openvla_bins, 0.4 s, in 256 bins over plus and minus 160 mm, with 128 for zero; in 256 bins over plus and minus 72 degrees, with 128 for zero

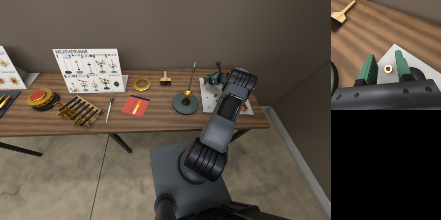R 317 -245 914, -58 -24 78, 73 -57 37, 37. Base. Camera 718, 0 -54 -84

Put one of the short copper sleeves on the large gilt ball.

128 130 130 128 128 128 101 128 128 128
